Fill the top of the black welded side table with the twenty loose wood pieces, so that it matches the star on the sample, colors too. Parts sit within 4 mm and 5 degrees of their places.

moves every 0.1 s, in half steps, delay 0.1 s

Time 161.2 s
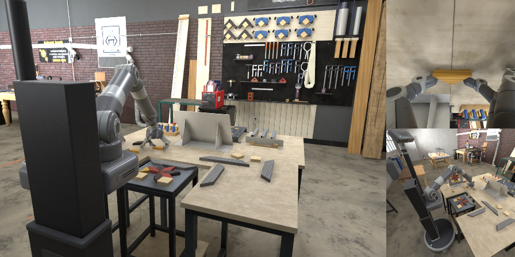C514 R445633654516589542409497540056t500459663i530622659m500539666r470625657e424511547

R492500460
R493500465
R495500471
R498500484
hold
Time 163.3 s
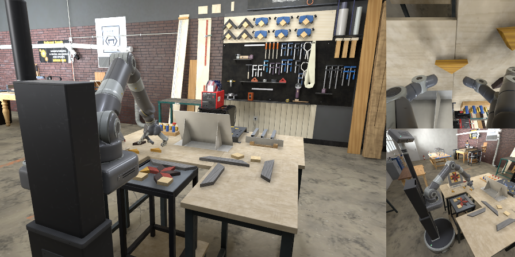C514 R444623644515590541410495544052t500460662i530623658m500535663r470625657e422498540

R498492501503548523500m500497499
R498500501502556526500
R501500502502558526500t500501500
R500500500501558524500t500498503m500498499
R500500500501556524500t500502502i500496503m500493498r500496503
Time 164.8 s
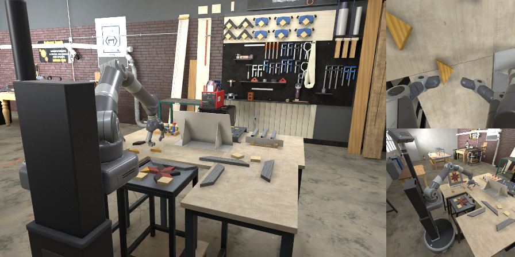C514 R443621644509597523561476576043t500466658i530624657m500532660r470625656e410508545

R500500500499560516500
R500500500499560516500
R501500502498560514500
R500502500497560512500
R500500503497560512500
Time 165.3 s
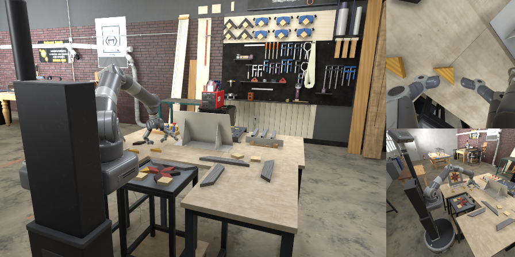C514 R443622644506598517596489527043t500466658i530624657m500532660r470625656e407513547

R501500502497562512500
R501500502496562511500
R500502500497560510500
R498502501496560508500
R500500500496562508500
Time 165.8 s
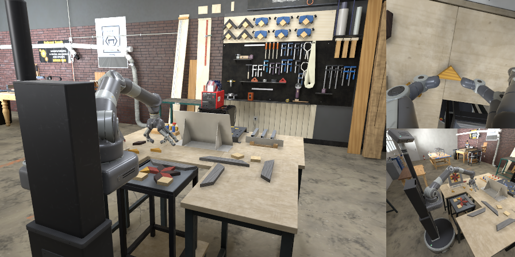C514 R443622644504599511595500468043t500466658i530624657m500532660r470625656e406520550

R500500500496562508500e496532511
R500500500496562508500
R500502503495560506500
R501502502494560505500
R501502502494562505500
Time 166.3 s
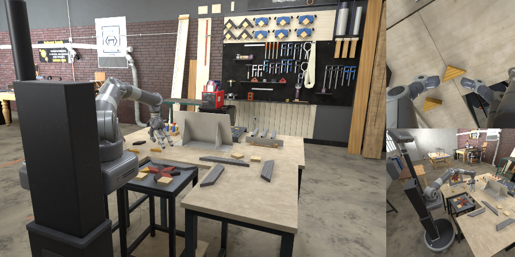C514 R443622645502600504559502419043t500466658i530624657m500532660r470625656e406529552

R500500500494562505500
R500500500494562502500
R501502502494562502500
R501500502494560502500
R502502499493556500500
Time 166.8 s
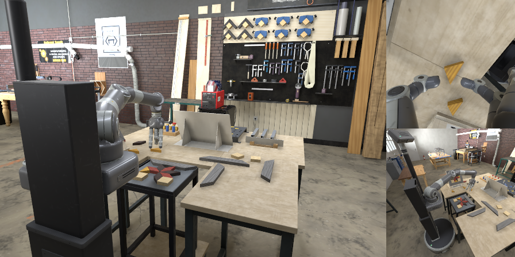C514 R443622645499600498501498400043t500466658i530624657m500532660r470625656e410536555

R500502500493548500500
R501502502496538501500
R500506500498522501500
R502512499500512500500
R500508500
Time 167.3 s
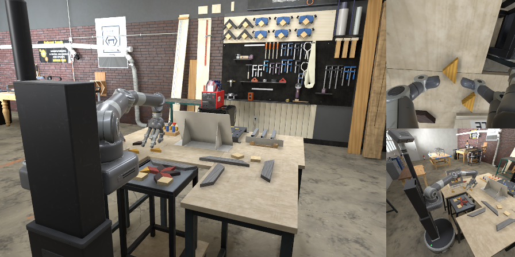C514 R443623645497600494465493406043t500466658i530624657m500532660r470625656e415542556

hold
hold
hold
hold
R500512500
R502524499
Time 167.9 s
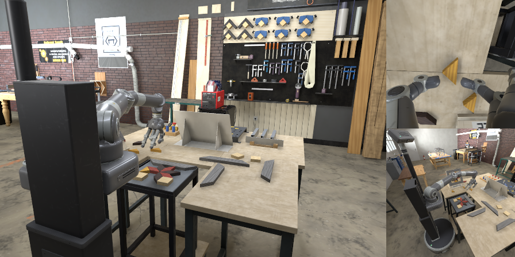C514 R443624645498600494464493407043t500466658i530624657m500532660r470625656e414542556

R503530500497498500500
R501530502
R500526500500500500500
R499518498
hold
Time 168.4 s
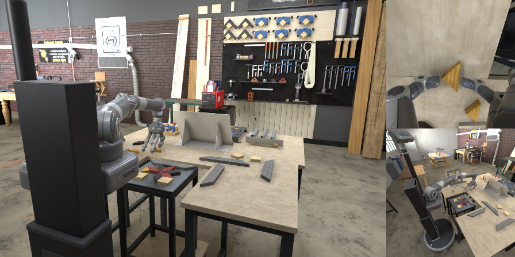C514 R443631645498600493465492407043t500466658i530624657m500532660r470625656e417547556

hold
R500500500
R500500500
hold
hold
Rt500506500m500496500
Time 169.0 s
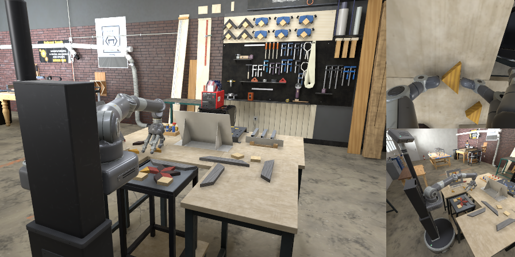C514 R443633645498600493465493407043t500466658i530624657m500532660r470625656e416548556

R500500500501500502500t500507500m500495500
Rm500495500
R500498500t500504500m500495500
Rt500499499i500499501m500498499r500499501
R500498500t500499499i500497503m500497499r500497503
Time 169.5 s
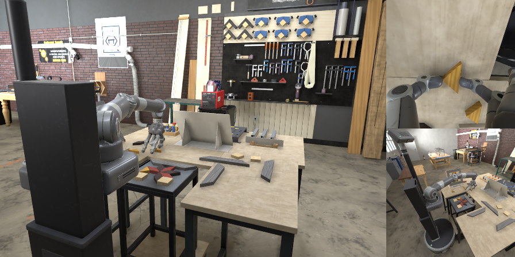C514 R443632645497600493465493407033t500471658i530624657m500527660r470625656e416547556

R500496500t500501499i500496504m500497499r500496504
R500494500i500494505r500495505
R500490500i500493506r500493506
R502486499i500492506m500497499r500492506
R502476499t500502499i500493505r500495504
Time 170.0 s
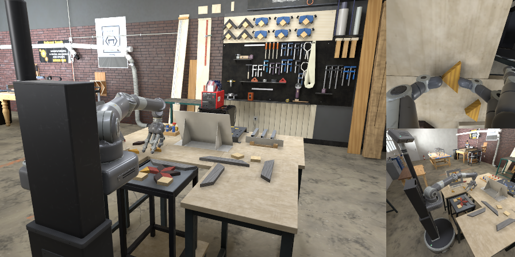C514 R443631645497600493465493407033t500470658i530617663m500526660r470618663e416547556

R500466500r500496503
R497460500r500496502
R499460498r500498501
R500468500i500499501r500498501
R502478499
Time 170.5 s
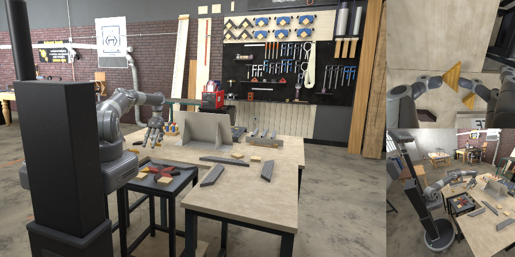C514 R443621645497600494465493407032t500471658i530611667m500526660r470611667e415541556

R502490499
hold
hold
R505500484500492500500
R513498465502484499500r500501500e447464490
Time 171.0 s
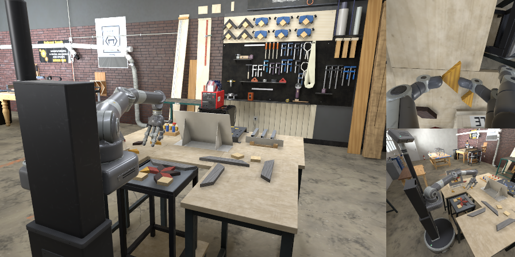C514 R443619644497600493466493406032t500471658i530611668m500526660r470610668e415540556

R516496445503478500500i500501499r500501499
R521498431500472500500i500502499m500498499r500502499
R528500421500466500500i500502498
R530500411500462500500i500502498r500502498
R530498404499460498500r500501499
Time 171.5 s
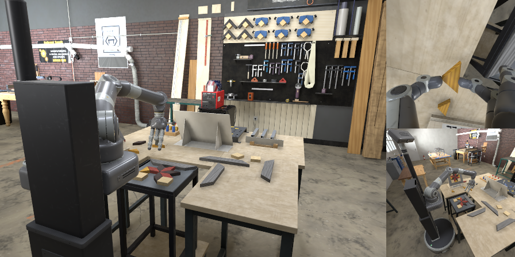C514 R449619626498600495492495400032t500471658i530612667m500526660r470613666e401525550

R530498404497458500500t500501500i500502499
R531500406498458501500i500502499r500502499
R532500407500460500500
R531498406499460498500
R531498406497460500500
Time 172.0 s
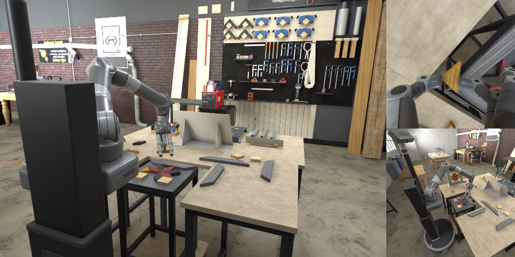C514 R458619600500600496532496405032t500471658i530615665m500526660r470615665e397506541

R531500406497460500500
R534500406497460500500e519450468
R533498405498460501500e524452469
R531500406498460501500e530452467
R531500406497460500500
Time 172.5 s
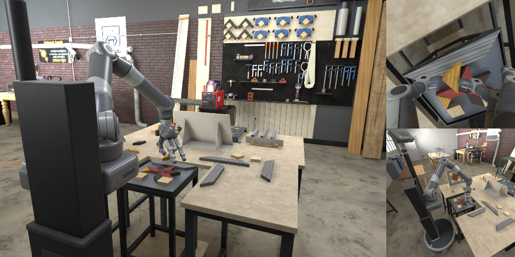C514 R467619573501600496566496425032t500471658i530615665m500526660r470615665e402490532

R531500406497460500500
R530502411499462498500
R528504415500464500500
R522512430498470501500
R517524449497478500500
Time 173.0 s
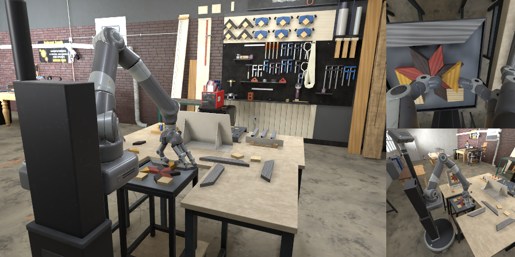C514 R475620548503600497589496455032t500471658i530615665m500526660r470615665e414478521

R509528473497488500500
R502524489
R502514496
R500506500
hold
